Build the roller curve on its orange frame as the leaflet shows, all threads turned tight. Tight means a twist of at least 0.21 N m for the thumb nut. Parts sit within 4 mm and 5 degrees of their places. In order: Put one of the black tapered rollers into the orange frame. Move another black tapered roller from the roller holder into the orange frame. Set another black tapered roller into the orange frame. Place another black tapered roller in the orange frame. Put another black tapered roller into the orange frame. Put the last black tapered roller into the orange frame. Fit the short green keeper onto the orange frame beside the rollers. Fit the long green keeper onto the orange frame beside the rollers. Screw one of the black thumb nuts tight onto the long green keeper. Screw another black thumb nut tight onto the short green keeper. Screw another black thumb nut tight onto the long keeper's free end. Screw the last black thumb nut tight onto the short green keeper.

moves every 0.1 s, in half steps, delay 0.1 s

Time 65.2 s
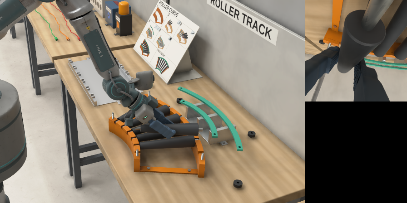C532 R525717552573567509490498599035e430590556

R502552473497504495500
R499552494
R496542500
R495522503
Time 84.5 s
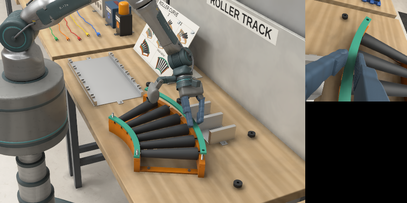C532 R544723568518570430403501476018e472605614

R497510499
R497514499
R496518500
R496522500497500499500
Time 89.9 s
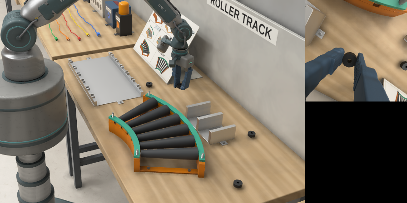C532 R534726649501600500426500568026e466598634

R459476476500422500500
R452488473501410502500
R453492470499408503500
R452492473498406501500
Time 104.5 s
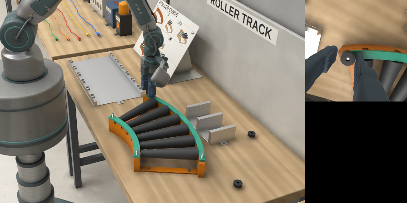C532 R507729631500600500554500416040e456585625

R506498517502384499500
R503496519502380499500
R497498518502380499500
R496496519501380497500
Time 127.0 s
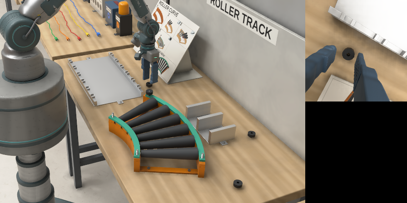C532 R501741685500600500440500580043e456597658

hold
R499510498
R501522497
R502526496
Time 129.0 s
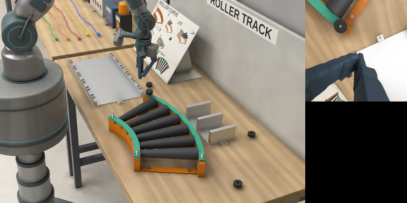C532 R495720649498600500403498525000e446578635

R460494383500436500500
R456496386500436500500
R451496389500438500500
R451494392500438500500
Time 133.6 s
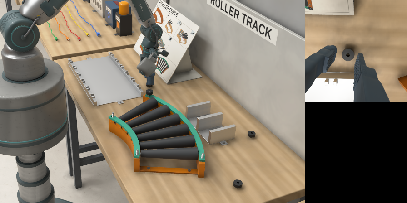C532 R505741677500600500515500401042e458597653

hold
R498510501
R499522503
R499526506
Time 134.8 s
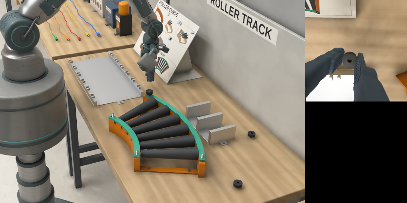C532 R505734678500600500515500401026e457595653

R491426456500508500500
R484452425499512503500
R477472399498516504500
R470488384498520504500
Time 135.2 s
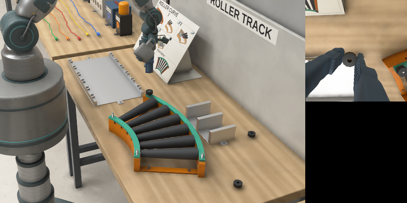C532 R503721666499600500508500400026e449583645

R464492379498522501500
R459494379498524501500
R455494379498526501500
R452494382497526502500
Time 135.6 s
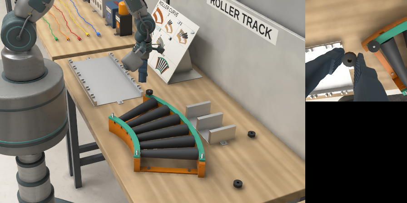C532 R496720641498600501492501400026e447577631

R450494383497526502500
R445494383498528501500
R442494385497530499500
R437494388497532499500
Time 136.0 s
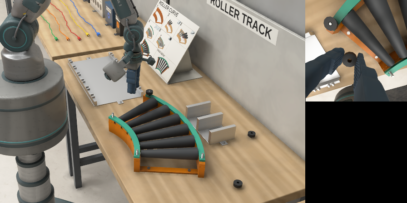C532 R486719617498600501472501404026e442572618

R435494392497532499500
R437498400498530497500
R442502416498528497500
R457508442497522499500
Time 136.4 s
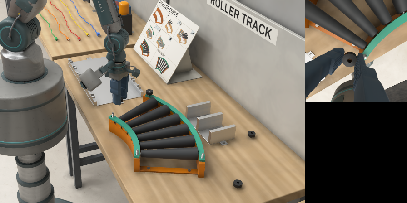C532 R473719595500600501452501412026e436569605

R474512467497512499500
R489510486
hold
R497498499498500501500
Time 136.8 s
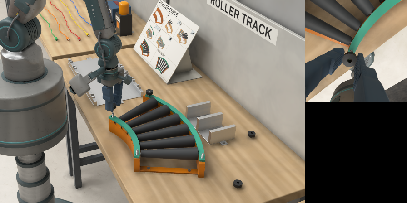C532 R468721589500600500445500417026e435569599

hold
hold
R498510501
R498520501
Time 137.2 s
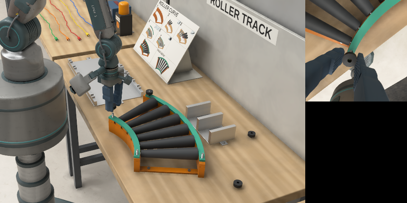C532 R468721589500600500445500417026e435569600

R498520501
R497512499
R497508499
R497508499
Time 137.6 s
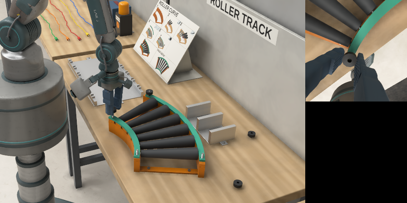C532 R468726589500600500445500417026e439572598

hold
R497502499
hold
hold
R497504499
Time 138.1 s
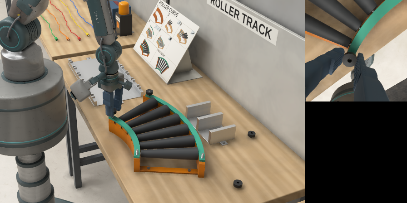C532 R469727589500600500445500417026e440573598

R497510499
R497512499
R497508499
R497504499
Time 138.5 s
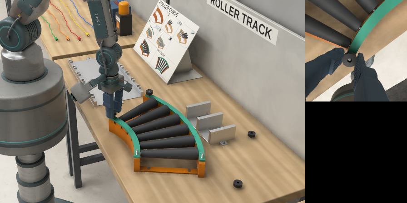C532 R469729589500600500445500417027e442574597

R496502498502506499500
R493502500502536499500
R490502504502570499500
R490502506500596500500
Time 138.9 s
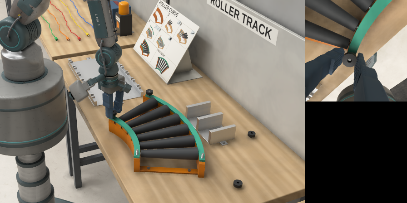C532 R468729589500600500432500427026e442574597

R489502509500610500500
R493502511500618500500
R496502512500618500500
R499502513500618500500
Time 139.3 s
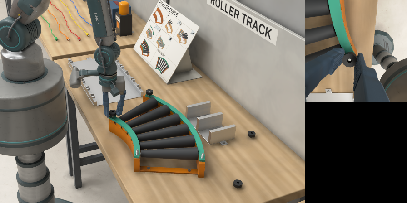C532 R467729592500600500400500496026e442574598

R500502512500618500500
R505502511500618500500
R508502509502618499500
R509502506502618499500
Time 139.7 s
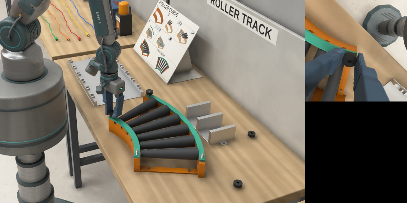C532 R468729594500600500431500572026e442574600

R509502504500618500500
R512502500499618498500
R512500497499618498500
R511500495499618498500
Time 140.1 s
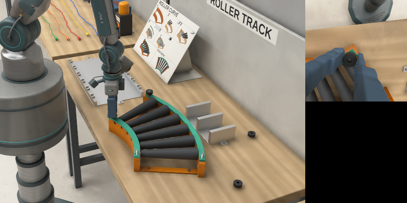C532 R470729595500600500508500600026e443574601

R511500491499618498500
R510500489499618498500
R508500486497618499500
R505500485498618501500
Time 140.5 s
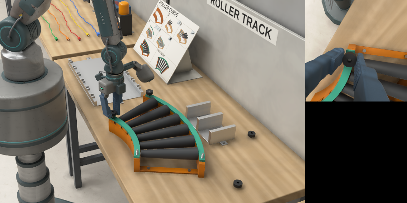C532 R473729594500600501580500560026e444575601

R502500485498616501500
R498500482498616501500
R496500482498618501500
R492500484498618501500
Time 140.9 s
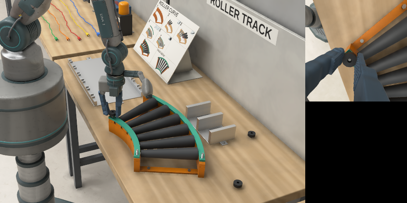C532 R474729591500600501598500480026e444575599

R490500485498616501500
R487500487498616501500
R485500488499616503500
R485500491499606503500
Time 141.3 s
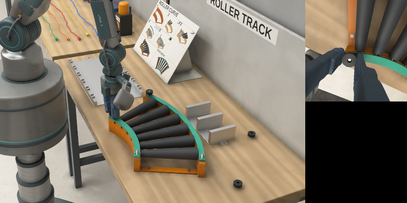C532 R472729589501600501550500414026e443575597

R487500494499588503514
R491500496499554503500
R493500497
hold
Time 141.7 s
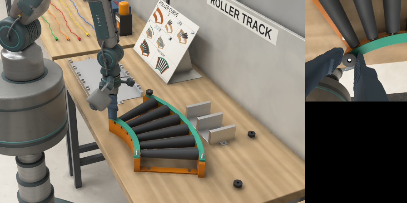C532 R471729588501600500500500400036e443575597

hold
R497496502500500500500
hold
hold
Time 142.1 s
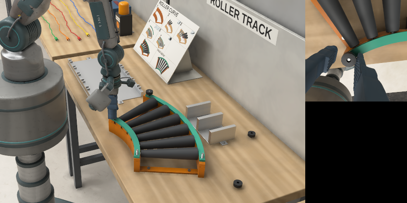C532 R470729588500600500500500400040e443575597

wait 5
R501496497500480500500
R503494493500456500500
R510496496500424500500
R514498503500398500500
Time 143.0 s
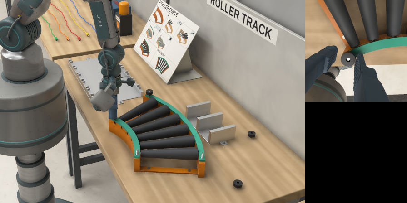C532 R471729588500600500515500401040e443575597

R514498510500384500500
R511496514501380497500
R506496517501380497500
R503498517502380499500
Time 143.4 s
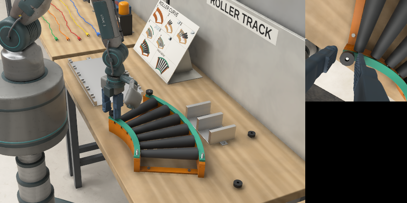C532 R474729589500600500581500441040e444575598

R500498519502380499500
R497498518502380499500
R490496518502382499500
R487498517500382500500
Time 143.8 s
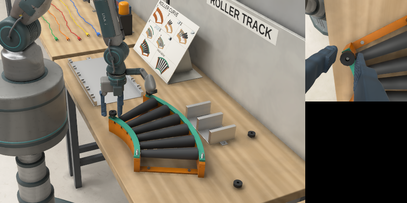C532 R475729593500600500597500524040e444575600

R485498514500380500500
R481498512502380499500
R480496506502380499500
R478498502500380500500
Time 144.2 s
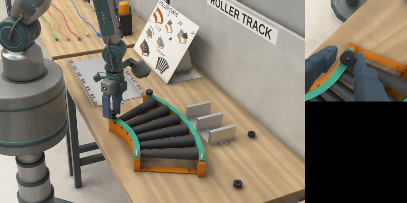C532 R472729596500600500544500590040e444574602

R478498499501380502500
R479498497501380502500
R480498491500380500500
R483498487500382500500
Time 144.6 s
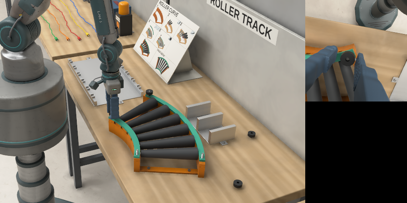C532 R468729596500600500460500592040e442574602

R486498485500382500500
R489498483500380500500
R494496483500378500500
R497496483500380500500
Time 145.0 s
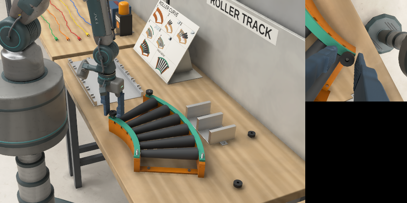C532 R466729593501600500404501529040e441573599

R501498483500380500500
R504500483498386501500
R508500490498416501500
R507500500500452500460
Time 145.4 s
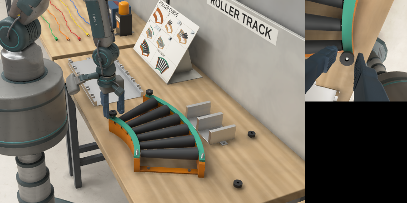C532 R466729589500600501415500447040e441574597

R504498502500480500500
R499498503499494498500
hold
R496498500
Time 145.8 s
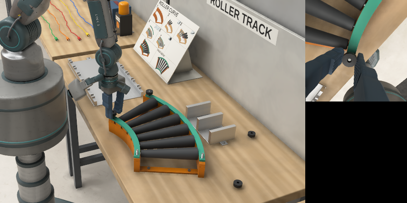C532 R468729589500600500430500429027e442574597

hold
hold
hold
R492498503500538500500
R490498506500576500500
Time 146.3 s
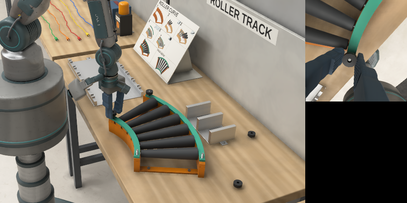C532 R468729589500600500428500430026e442574597

R490498511500604500500
R491498513500616500500
R495498515500620500500
R499498513502620499500
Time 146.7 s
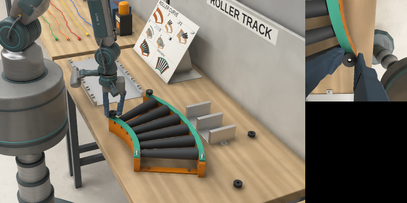C532 R467729592500600500400500499026e442574599

R501498513502622499500
R505498511500622500500
R506498510499622498500
R510498508499622498500
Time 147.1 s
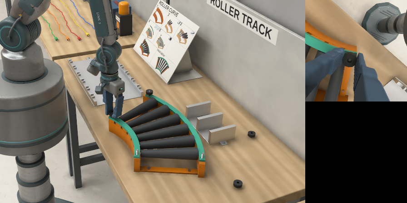C532 R468729594499600500435500576026e443574600

R510498505499622498500
R513498501499622498500
R512498497499620498500
R511498495499620498500
